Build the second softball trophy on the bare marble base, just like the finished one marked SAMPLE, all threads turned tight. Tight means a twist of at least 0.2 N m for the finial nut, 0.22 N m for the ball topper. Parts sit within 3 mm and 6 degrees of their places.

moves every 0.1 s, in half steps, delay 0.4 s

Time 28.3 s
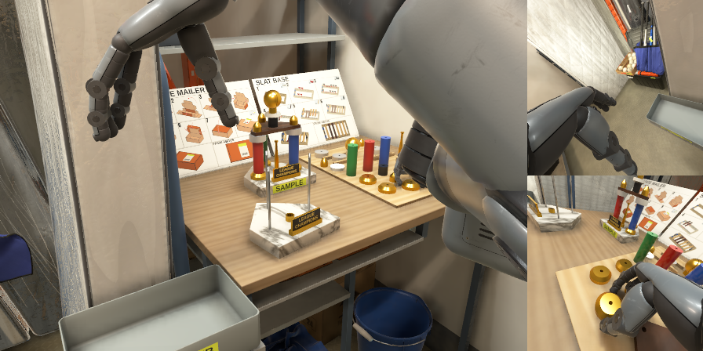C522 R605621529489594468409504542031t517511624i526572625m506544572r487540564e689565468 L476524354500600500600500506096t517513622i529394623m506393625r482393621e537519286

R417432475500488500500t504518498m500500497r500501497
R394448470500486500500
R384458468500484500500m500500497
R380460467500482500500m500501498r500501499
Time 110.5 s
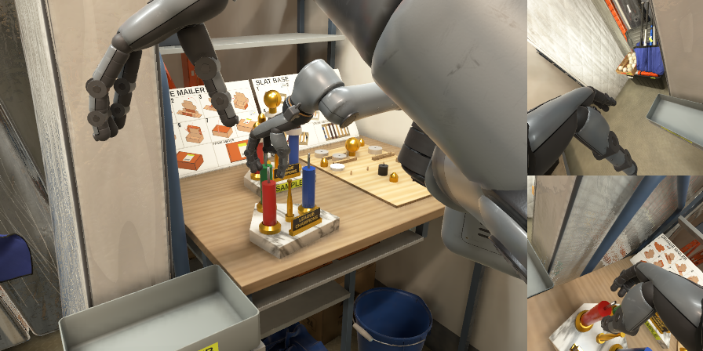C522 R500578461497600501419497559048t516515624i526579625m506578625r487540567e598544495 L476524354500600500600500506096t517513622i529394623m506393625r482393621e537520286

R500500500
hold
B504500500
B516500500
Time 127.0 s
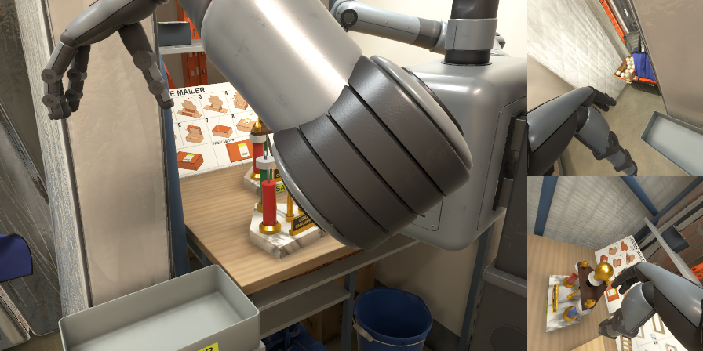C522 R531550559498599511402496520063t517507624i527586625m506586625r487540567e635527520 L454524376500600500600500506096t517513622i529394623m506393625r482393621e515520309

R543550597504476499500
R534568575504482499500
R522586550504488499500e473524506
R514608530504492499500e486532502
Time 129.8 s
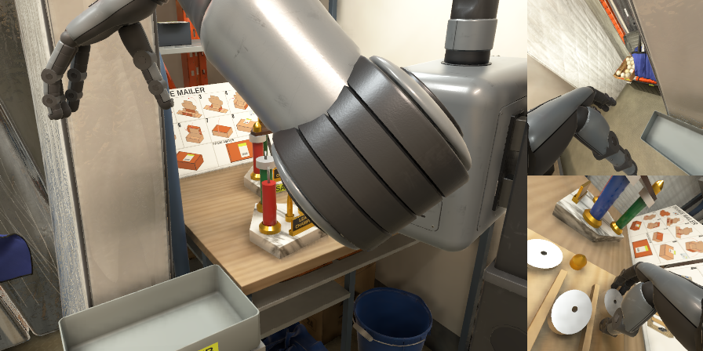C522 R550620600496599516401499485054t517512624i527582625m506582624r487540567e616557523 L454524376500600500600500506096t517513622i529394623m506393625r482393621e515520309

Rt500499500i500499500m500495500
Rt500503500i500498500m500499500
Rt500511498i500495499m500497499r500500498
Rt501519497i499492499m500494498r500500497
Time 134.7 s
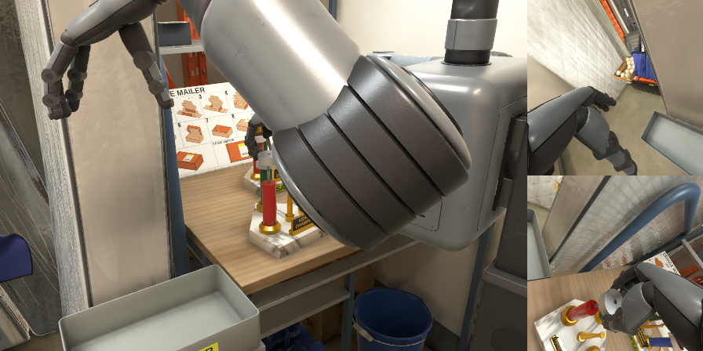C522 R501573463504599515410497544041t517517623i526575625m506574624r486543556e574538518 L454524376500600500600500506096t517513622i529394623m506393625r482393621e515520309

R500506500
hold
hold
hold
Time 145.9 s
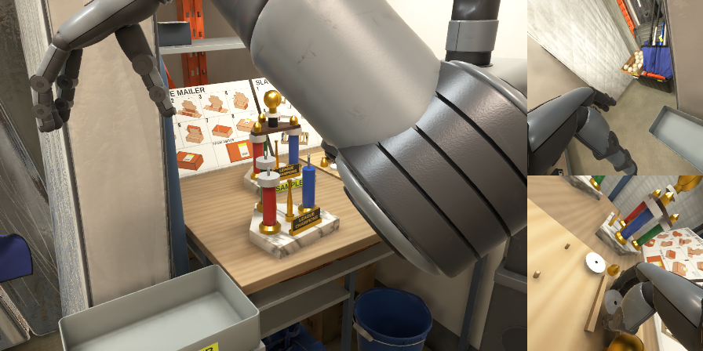C522 R564620588493599516405498468041t517518624i526575625m506574624r487540564e635552520 L457524364500600500599500515096t517513622i529394623m506393625r482393621e524520303

R470430427500480500500r500501497
R461444405500474500500
R458454392499472499500
R455456389497470500500r500501499
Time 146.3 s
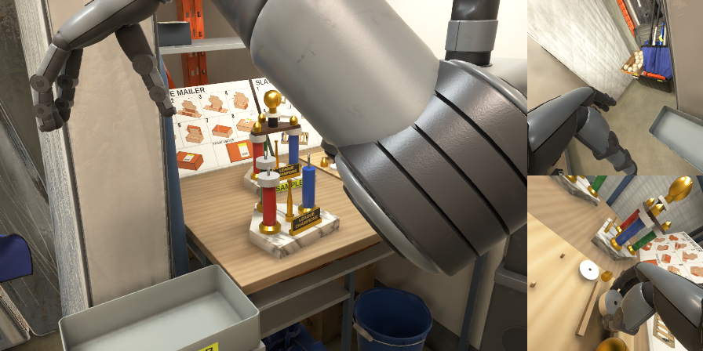C522 R563611586493599515406498466040t516518623i526575625m506574624r487540561e637548519 L457524364500600500599500515096t517513622i529394623m506393625r482393621e524520303

R454456388499470501500
R455456389499470501500e500472497
R455456389497470500500
R454454388499468501500
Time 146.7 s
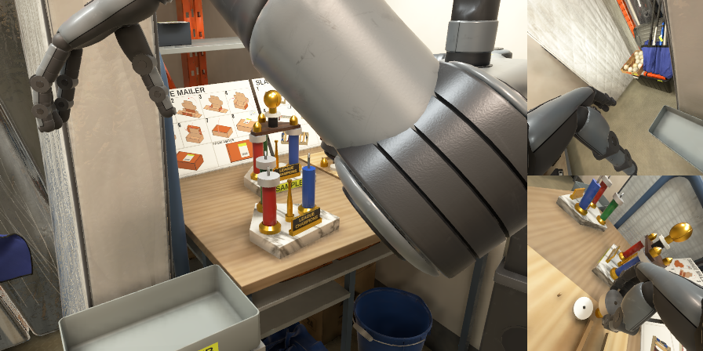C522 R554598567490598515413499450040t516518623i526575625m506574624r487541558e643537517 L457524364500600500599500515096t517513622i529394623m506393625r482393621e524520303

R455456389499468501500
R453456391500470500500
R453454391500470500500
R453454391499470501500
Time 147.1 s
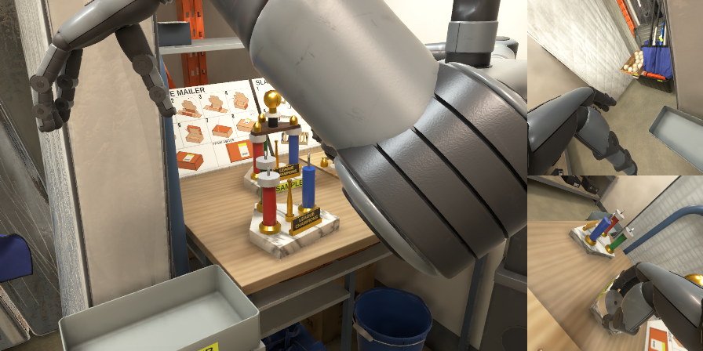C522 R544588543487599512427499432040t516518623i526575625m506574624r487542557e643531516 L457524364500600500599500515096t517513622i529394623m506393625r482393621e524520303

R453456391499470501500e441528527
R453458391499470501500e431524528
R456460396500472500500
R460470406500474500500
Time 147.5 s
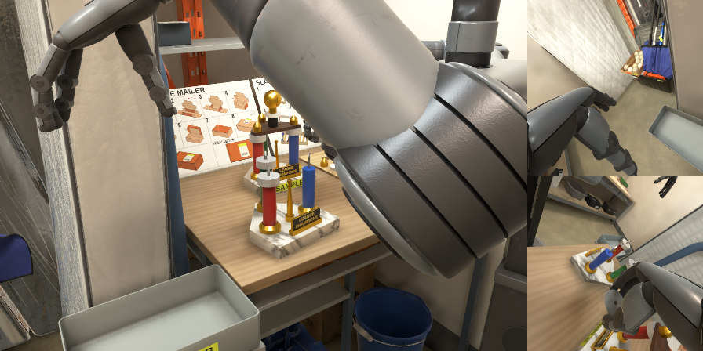C522 R534578519485598509444499417040t516518623i526575625m506574624r487542557e638535519 L457524364500600500599500515096t517513622i529394623m506393625r482393621e524520303

R474494437499482501500
R488518470497492500500
R498518491
R500508500
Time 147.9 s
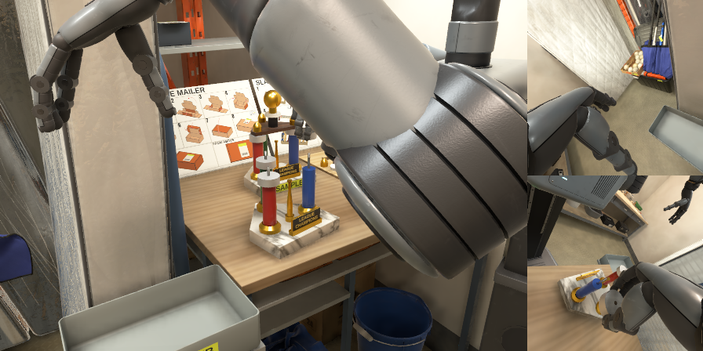C522 R524569495483598505464499407040t516518623i526575625m506574624r487542557e623541525 L457524364500600500599500515096t517513622i529394623m506393625r482393621e524520303

hold
hold
R510506491
R522512480
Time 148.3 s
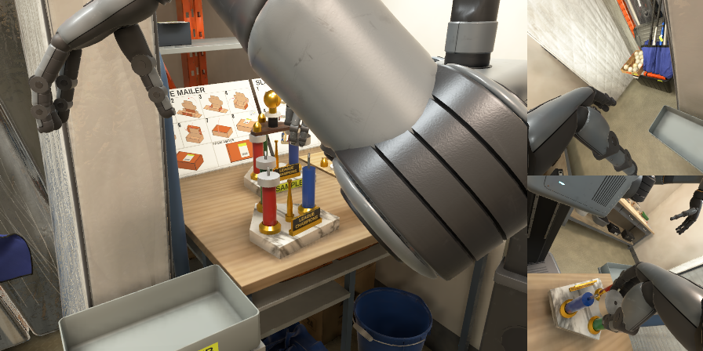C522 R520570486483599503472498404040t516518623i526575625m506574624r487542557e615544526 L457524364500600500599500515096t517513622i529394623m506393625r482393621e524520303

R525514477
R521514481
R510514488499500499500t503519496r500501499
R503512497
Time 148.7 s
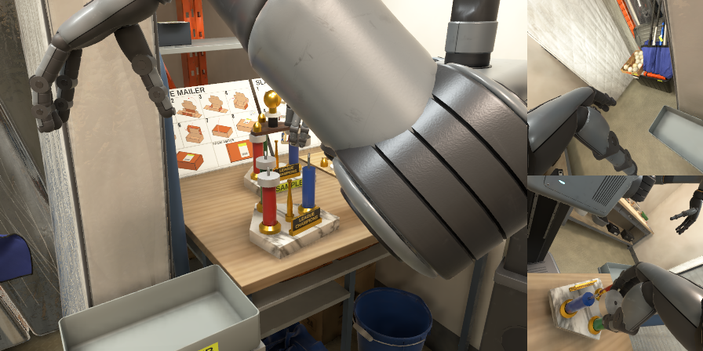C522 R521571485483599503472498404040t516518623i526575625m506574624r487542557e616545526 L457524364500600500599500515096t517513622i529394623m506393625r482393621e524520303

R500510500
R500508500
R501506499
hold
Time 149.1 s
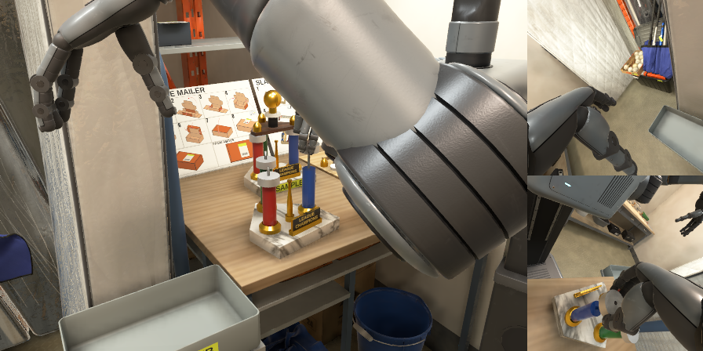C522 R525574481483599503472498404040t516518623i526575625m506574624r486542557e620545526 L457524364500600500599500515096t517513622i529394623m506393625r482393621e524520303

hold
hold
R500522500
R500544500
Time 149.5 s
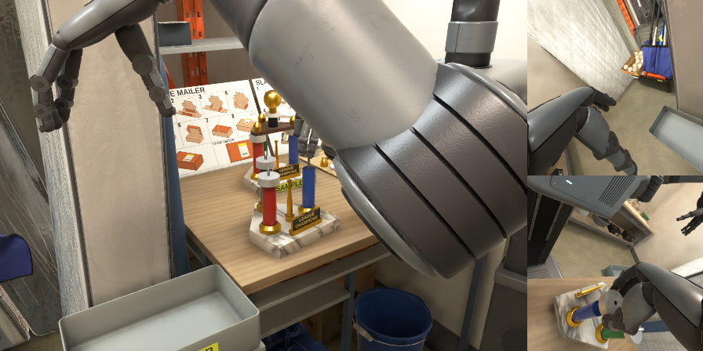C522 R525576481484599502472497404040t517518623i526575625m506574624r486543556e620545525 L457524364500600500599500515096t517513622i529394623m506393625r482393621e524520303

R500544500
R500530500e507502499
R500514500t501519497m500491498e506494500
R500504500501500501500e506498500
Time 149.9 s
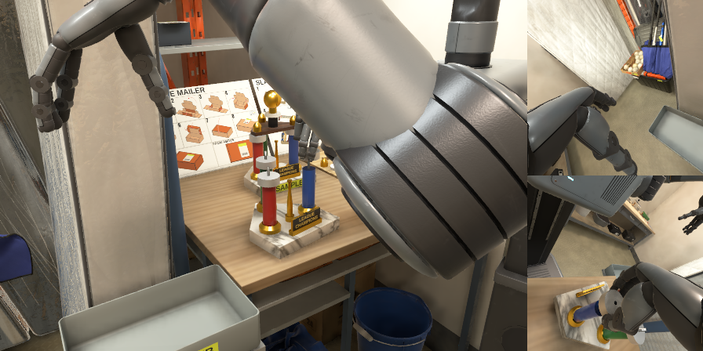C522 R525578481484599502472497404040t517518623i526575625m506574624r486543556e620546525 L457524364500600500599500515096t517513622i529394623m506393625r482393621e524520303

hold
hold
Rt501514498i499492499m500493499
Rt500505500i500497500m500498500
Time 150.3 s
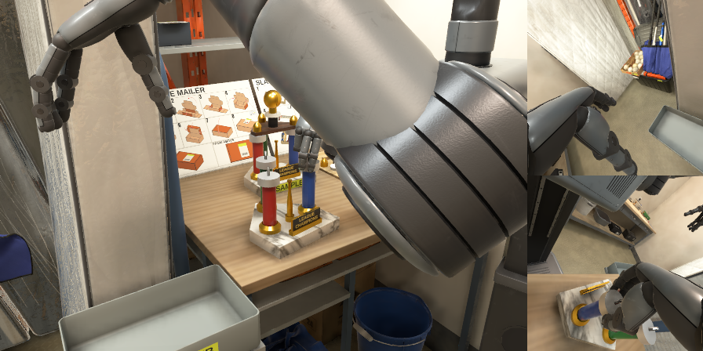C522 R525585481484599502472497404040t517518623i526575625m506574624r486543556e621547525 L457524364500600500599500515096t517513622i529394623m506393625r482393621e524520303

Rt500499500i500501500m500501500
Rt500499500i500501500
Rt500499500i500502500m500502500
Rt500498500i500502500m500502500
Rt500495500i501506500m500506500r500499502
Rt500491500i501510500m500510500r500499505
Rt500493500i501508500r500499505
Rr500499505
Rr500499505
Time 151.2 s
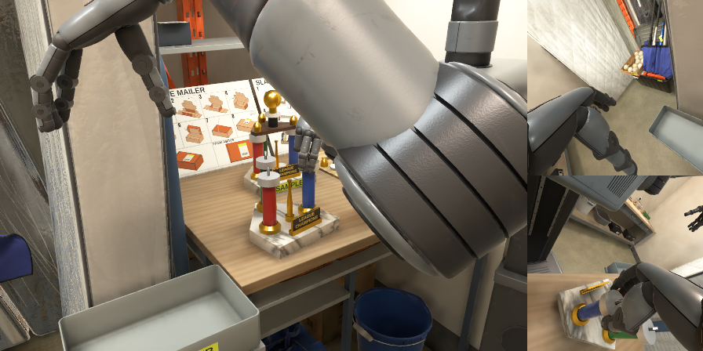C522 R525585481483599503472498404045t516515624i526577625m506576625r486543556e622547525 L457524364500600500599500515096t517513622i529394623m506393625r482393621e524520303

Rr500499504
Rr500499503
Rr500499502
R500494500
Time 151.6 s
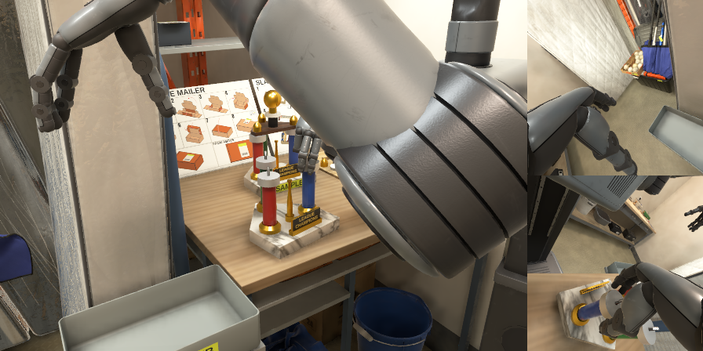C522 R525585481483599503472498404062t516507624i527586625m506586625r487542562e622547525 L457524364500600500599500515096t517513622i529394623m506393625r482393621e524520303

R500470500
R500444500
R500432500
R500436500
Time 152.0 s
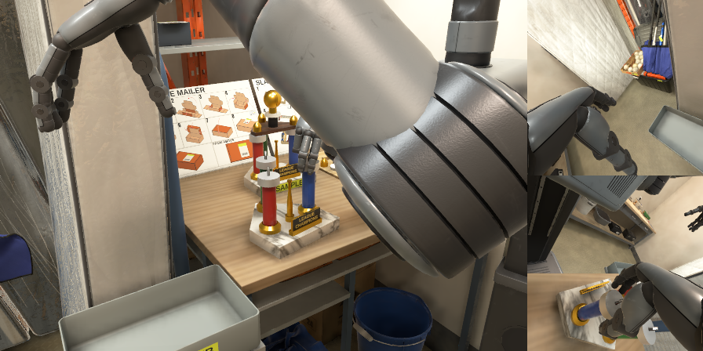C522 R525585481483599503472498404063t516507624i527586625m506586625r487540566e622547525 L457524364500600500599500515096t517513622i529394623m506393625r482393621e524520303

R501462501
R500488500
R500500500
hold
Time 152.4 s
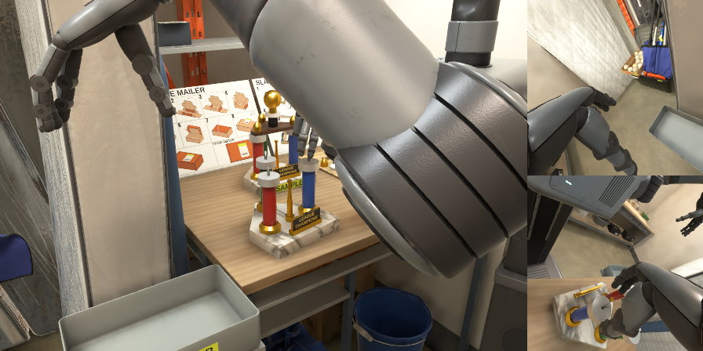C522 R525573481483598503472498404063t516507624i527586625m506586625r487540567e620544525 L457524364500600500599500515096t517513622i529394623m506393625r482393621e524520303

hold
hold
Ri500501500m500499500
Rt501496500i501506501m500488496
Rt500489500i501512501m500470482
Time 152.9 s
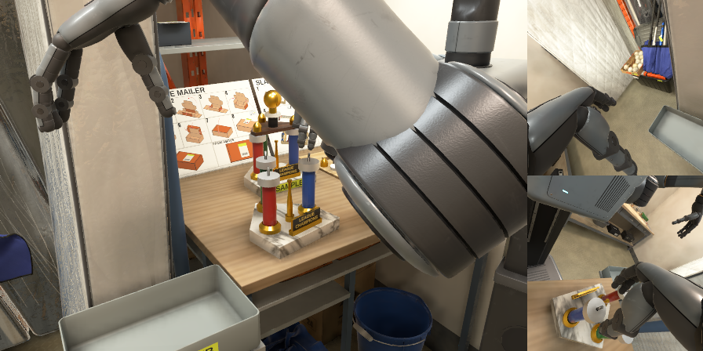C522 R525570481483599503472498404063t516507624i527586625m506586625r487540567e619543526 L457524364500600500599500515096t517513622i529394623m506393625r482393621e524520303

Rt500483499i501516499m500464464
Rt500485498i501512498m500472461
Rm500487472
hold
Rm500498493
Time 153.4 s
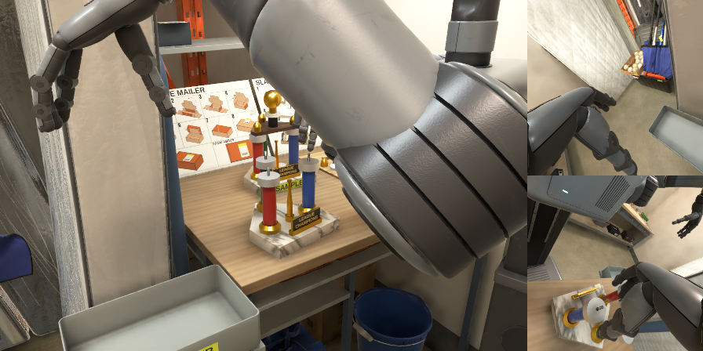C522 R525570481483599503472498404064t516499624i528596626m506564614r487540567e619543526 L457524364500600500599500515096t517513622i529394623m506393625r482393621e524520303

Rm500499495
R500486500t500505501i499495501m500500497
R500462500t500510502i499489501
R500430500t500510501i499489501
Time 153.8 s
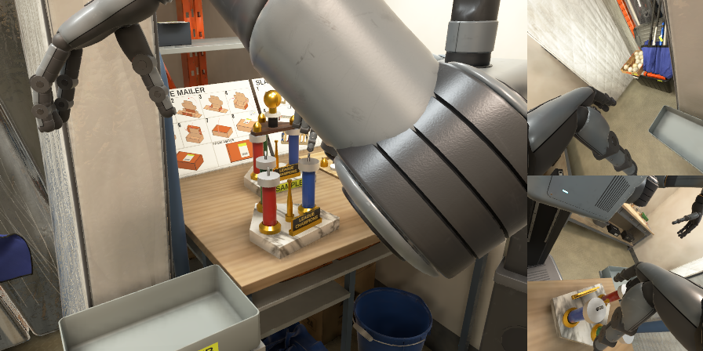C522 R525570481483599503472498404071t517488622i529605624m506544580r487540567e619543526 L457524364500600500599500515096t517513622i529394623m506393625r482393621e524520303

R500400500t500511500i499488497e476464506
R501382499t500511494i499489491e467456506
R500376500t500512488i499488486e463458504
R504382504499506499500t500512485i499489487
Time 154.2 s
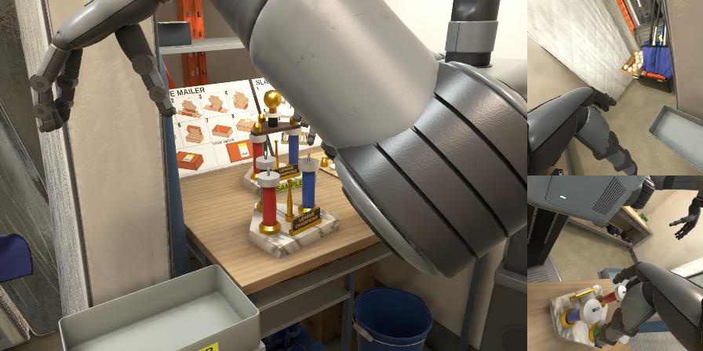C522 R525564481483599503472498404059t517494624i528596625m506544575r487540567e619542526 L457524364500600500599500515096t517513622i529394623m506393625r482393621e524520303

R509396513499514499500t500511489i499490492
R516418529499526499500t500511494i499490497
R526448546497542500500t500510498
R537476564497560500500t500510499i499495500e603466473
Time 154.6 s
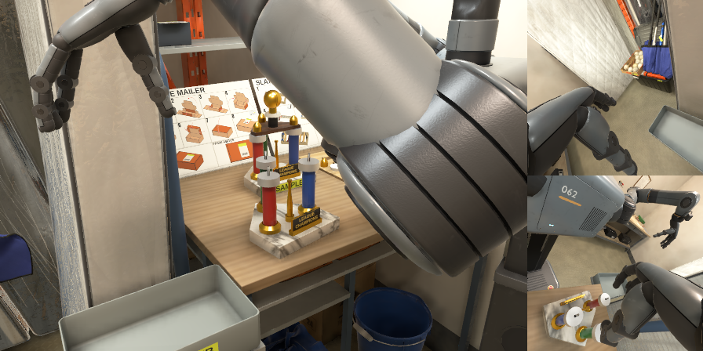C522 R525539481483598502471497404036t517510616i527580614m506544575r487540567e612533527 L457524364500600500599500515096t517513622i529394623m506393625r482393621e524520303

R549502580497574500500t500502500i499495500
R552516583497576500500
R544518571497568497500t500499500
R534518561497562497500t500502500e593398379
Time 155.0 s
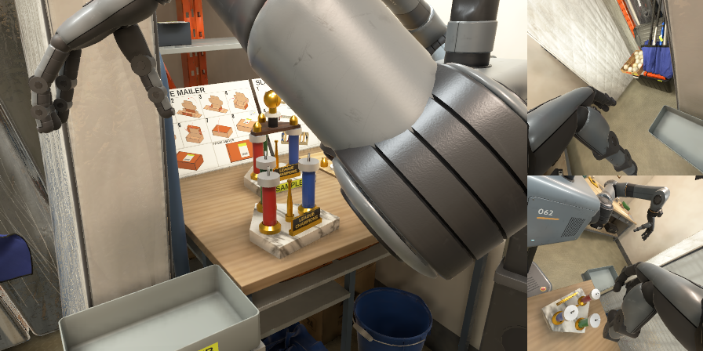C522 R528524487484599504453496412019t517521608i526570609m506544575r487540567e615526526 L457524364500600500599500515096t517513622i529394623m506393625r482393621e524520303

R535520568499566499500t500503500e570404370
R548522584499578499500t501501499i500498499m500500499e553428375
R556524590497586500500t500501500i500501500m500500499e538462405
R561524590497588500500t500501500i500501500m500499500e530486432
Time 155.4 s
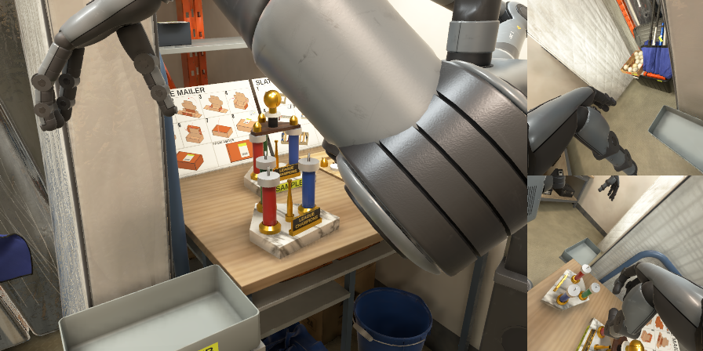C522 R540526506489599509412495453014t517524608i526565609m506544575r487540567e645513510 L458524364500600500599500515096t517513622i529394623m506393625r482393621e524520303

R563526583499590499500m500500501e523498449
R564526575499590499500e519502458
R567524564500588500500e515506469
R571524554500588500500e515510481
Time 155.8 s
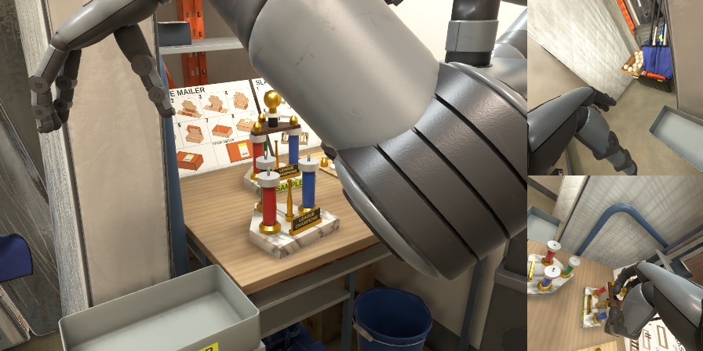C522 R550531523496599511401495510011t517527607i526565608m506544574r487540567e656498485 L457524364500600500599500515096t517513622i529394623m506393625r482393621e524520303

R577524548500590500500e514516492
R582526541500590500500e509506489
R584526532501590501500e497484473
R587526523501590501500e491476473
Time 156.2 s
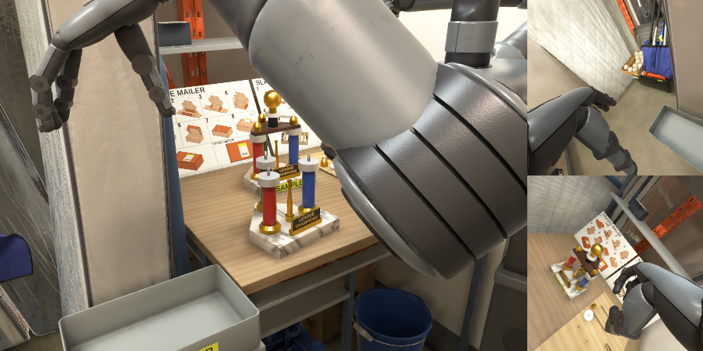C522 R565537538502600509428496570011t517527608i526566609m506544575r487540567e661498476 L457524364500600500599500515096t517513622i529394623m506393625r482393621e524520303

R591522516500590500500e496488490
R594522511500590503500e501502501
R599526507501590501500e505510506
R600528503501590501500e511522515
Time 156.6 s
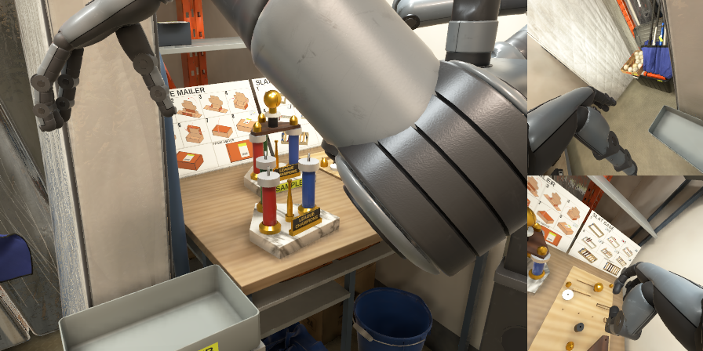C522 R581542546504600505479496598011t517527608i526566609m506544575r487540567e663498471 L457524364500600500599500515096t517513622i529394623m506393625r482393621e524520303

R596528501501588501500e509522522
R592528502501586501500e499506517
R585538503500580500500e492494512
R573552503500568500500e489492515
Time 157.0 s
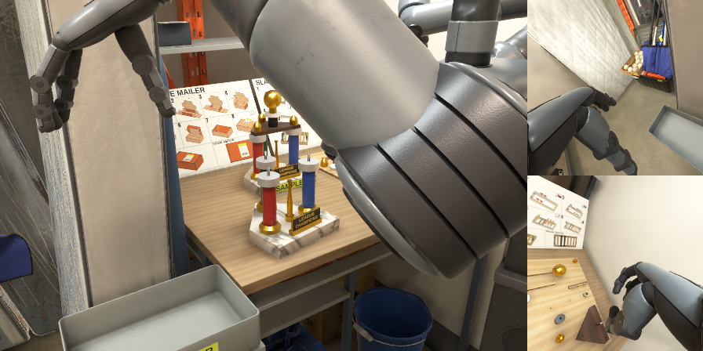C522 R604548548503600502552497586011t517527608i526566609m506544575r487540567e663498469 L457524364500600500599500515096t517513622i529394623m506393625r482393621e524520303

R554572502500550500500
R534590501499532499500
R518606502499518499500
R507618502
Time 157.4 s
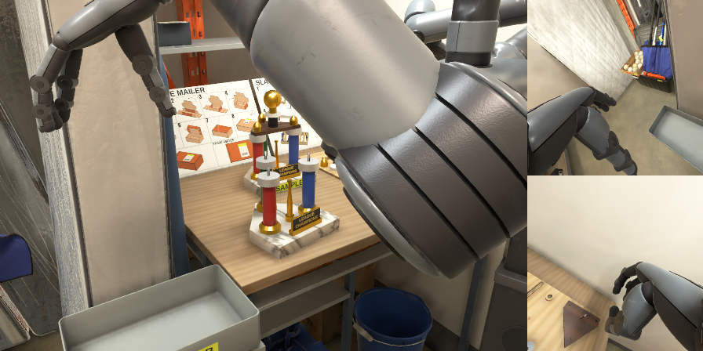C522 R623556548500600501592499540011t517527608i526566609m506544575r487540567e663500471 L457524364500600500599500515096t517513622i529394623m506393625r482393621e524520303

R500622500
R499622499
R500606500
R500578500
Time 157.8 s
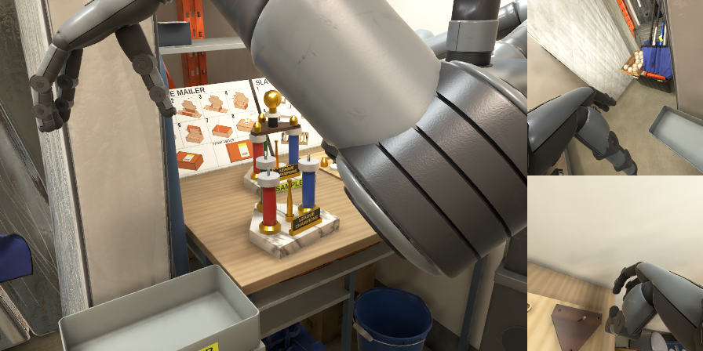C522 R630573549500600500598500520011t517527608i526566609m506544575r487540567e661499477 L457524364500600500599500515096t517513622i529394623m506393625r482393621e524520303

R499546499
R499518499
hold
hold
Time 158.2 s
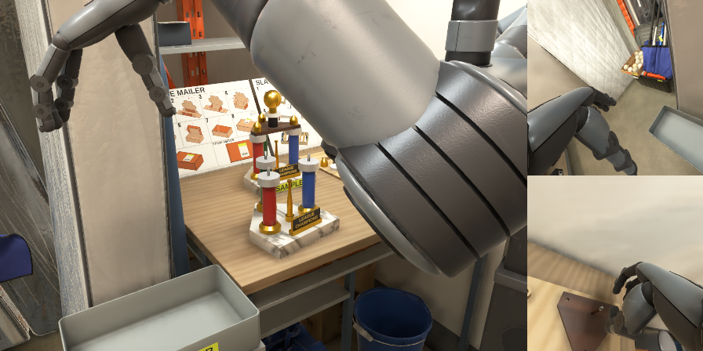C522 R630601549501600500598499519011t517527608i526566609m506544575r487540567e657502488 L457524364500600500599500515096t517513622i529394623m506393625r482393621e524520303

hold
R499520501
R499540501
R500544503
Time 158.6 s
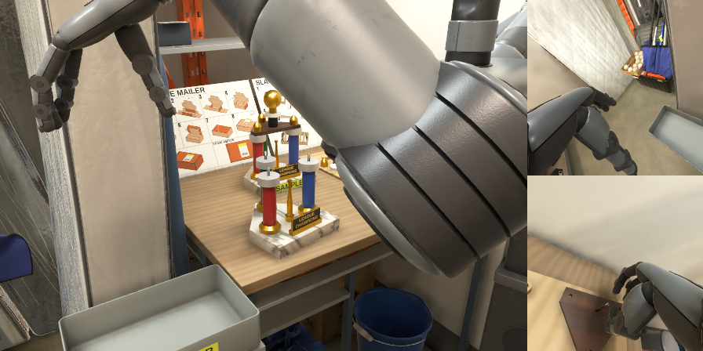C522 R630605549501600500598499520011t517527608i526566609m506544575r487540567e656503492 L457524364500600500599500515096t517513622i529394623m506393625r482393621e524520303

R501538501
R500522500
hold
hold
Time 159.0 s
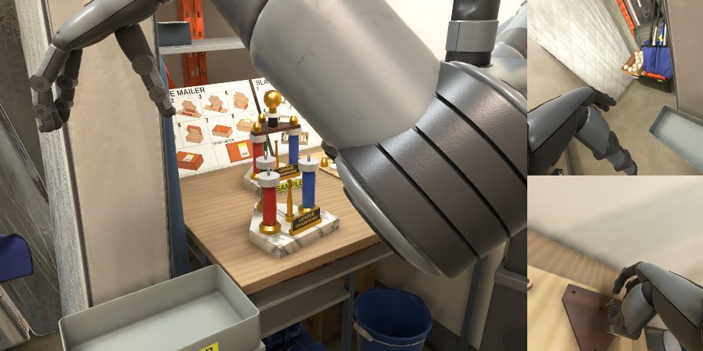C522 R630610549501600500598499520011t517527608i526566609m506544575r487540567e655505494 L457524364500600500599500515096t517513622i529394623m506393625r482393621e524520303

Rt500502500i500498500
R500500500t500505500i499495500
hold
Ri499495500
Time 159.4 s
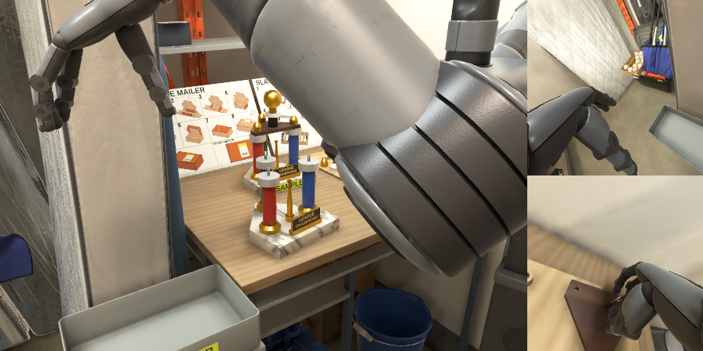C522 R630614549501600500598499520011t517527608i526566609m506544575r487540567e655507497 L457524364500600500599500515096t517513622i529394623m506393625r482393621e524520303

Ri499495500
Rt500501500i500495500
Rt500502500i500495500
Rt500503500i500495500
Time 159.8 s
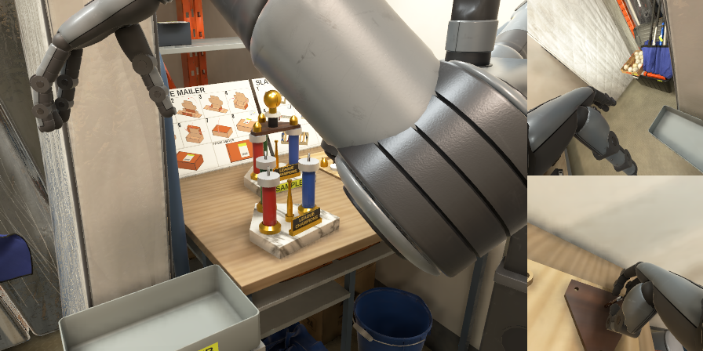C522 R630614549501600500598499520005t517531608i525562609m506544575r487540567e655507497 L457524364500600500599500515096t517513622i529394623m506393625r482393621e524520303

Rt500504500i500495500
Rt500504500i500501500
Rt500500499i500499499m500500499
Rt501502498i500496498m500500498r500500499
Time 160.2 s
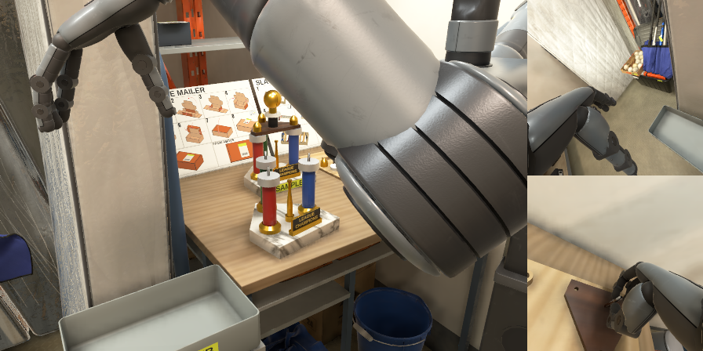C522 R630614549501600500598499520000t517533608i525555609m506544575r487540567e655507497 L457524364500600500599500515096t517513622i529394623m506393625r482393621e524520303

Rt501503498i500494497m500500497r500500497
Ri500496498m500500497
Rt501505498i500496498m500500497r500500497
Rt501504499i500497499m500500497r500500497
R500498500m500500497r500500497
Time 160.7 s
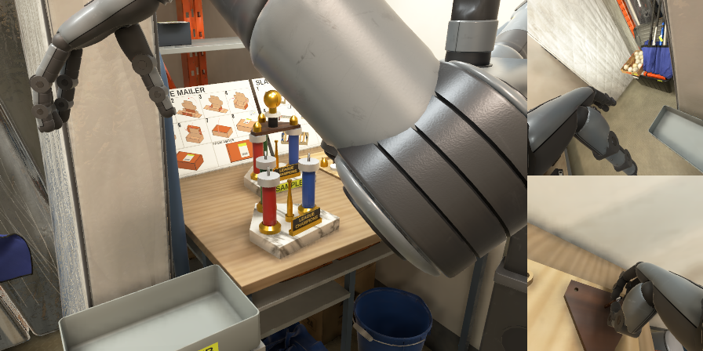C522 R630614549501600500598499520000t517535607i524553609m506544574r487540566e655507497 L457524364500600500599500515096t517513622i529394623m506393625r482393621e524520303

R500490500m500500497r500500497
R500480500i500496498m500500497r500501498
R500470500e508490482
R500466500e511492479
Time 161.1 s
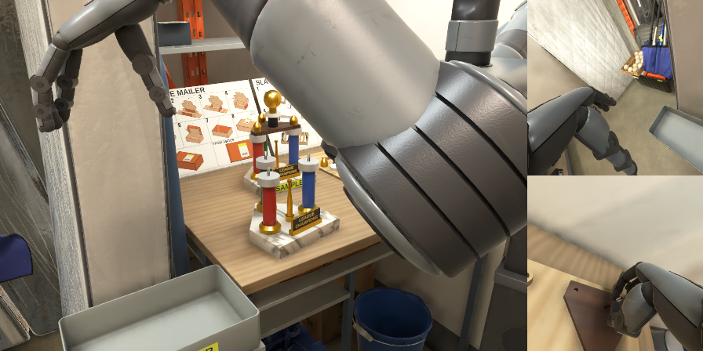C522 R630614549501600500598499520000t517535607i524553609m506544570r487540562e655507497 L457524364500600500599500515096t517513622i529394623m506393625r482393621e524520303

R500478500i500496497m500500498r500501499
Rt501505498i500495497r500501498
R500500500i500494496m500501498
Rt501506497m500501498r500501498
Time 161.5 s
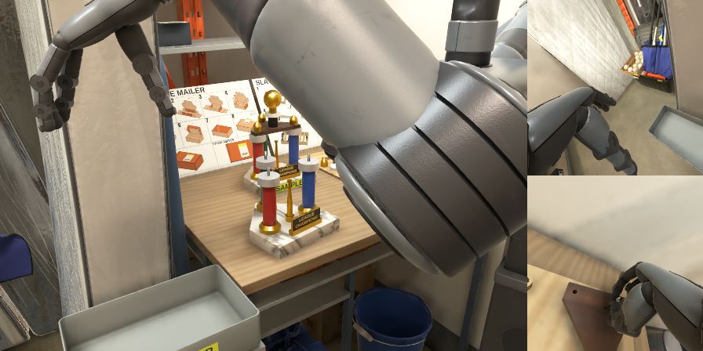C522 R630610549501600500598499520000t517535608i524553609m506544567r487541560e655506495 L457524364500600500599500515096t517513622i529394623m506393625r482393621e524520303

R499494499t501507496i499493495
R499472499
R500444500t502508497i500492495
R500410500
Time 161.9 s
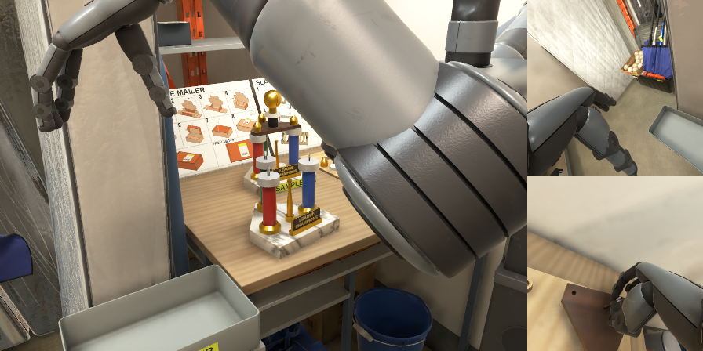C522 R630608549501600500598499520000t517536608i524552609m506545565r487542558e656505493 L457524364500600500599500515096t517513622i529394623m506393625r482393621e524520303

R500384500
R500370500
R501368499500500500500e519490444
R500368500500498500500e519500455
